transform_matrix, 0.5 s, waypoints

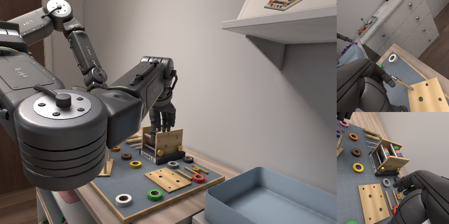R 421 -301 215, 0 0 -100, 80 60 0, 81, tips 13 -10 103, 18 89 104, 3 90 105, -11 90 102, -24 88 86. L 368 -39 166, 0 2 -100, 20 98 2, 23, tips 12 -14 105, 12 -64 106, 5 -36 62, -8 -34 56, -18 -33 50. Base. Camera 19 -768 401, 67 71 -20, 73 -68 6
right matrix: -0.600 0.800 -0.001 0.421 0.800 0.600 -0.001 -0.301 0.000 -0.002 -1.000 0.215; gripper: 0.081; thumb: 0.013 -0.010 0.103; index: 0.018 0.089 0.104; middle: 0.003 0.090 0.105; ring: -0.011 0.090 0.102; little: -0.024 0.088 0.086
left matrix: -0.980 0.198 0.002 0.368 0.198 0.980 0.019 -0.039 0.002 0.019 -1.000 0.166; gripper: 0.023; thumb: 0.012 -0.014 0.105; index: 0.012 -0.064 0.106; middle: 0.005 -0.036 0.062; ring: -0.008 -0.034 0.056; little: -0.018 -0.033 0.050
base: 0.000 0.000 0.000

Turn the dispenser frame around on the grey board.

right matrix: -0.600 0.800 -0.001 0.421 0.800 0.600 -0.002 -0.301 -0.001 -0.002 -1.000 0.215
left matrix: -0.981 0.132 0.140 0.367 0.130 0.991 -0.021 -0.034 -0.141 -0.003 -0.990 0.121; gripper: 0.034; thumb: 0.012 -0.007 0.105; index: 0.012 -0.072 0.106; middle: 0.005 -0.037 0.062
